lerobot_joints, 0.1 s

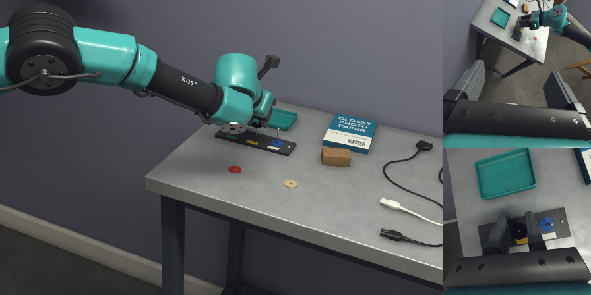R joints -10 68 59 -155 -30 -70, 858 89 63, 38 56 -73, 83 -56 0, 27. L joints 12 -1 113 48 32 115, 507 351 321, 72 -46 -52, -34 -89 31, 94. Camera 658 -1006 608, 9 86 -49, 100 -8 4
{"right_j1.pos": -9.7, "right_j2.pos": 67.9, "right_j3.pos": 58.7, "right_j4.pos": -154.9, "right_j5.pos": -29.9, "right_j6.pos": -69.7, "right_grip.pos": 29, "left_j1.pos": 12.2, "left_j2.pos": -1.4, "left_j3.pos": 113.0, "left_j4.pos": 48.0, "left_j5.pos": 32.4, "left_j6.pos": 114.5, "left_grip.pos": 100}

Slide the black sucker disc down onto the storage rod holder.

{"right_j1.pos": -9.4, "right_j2.pos": 68.7, "right_j3.pos": 59.3, "right_j4.pos": -153.7, "right_j5.pos": -28.9, "right_j6.pos": -71.3, "right_grip.pos": 25, "left_j1.pos": 12.2, "left_j2.pos": -1.4, "left_j3.pos": 113.0, "left_j4.pos": 48.0, "left_j5.pos": 32.4, "left_j6.pos": 114.5, "left_grip.pos": 100}
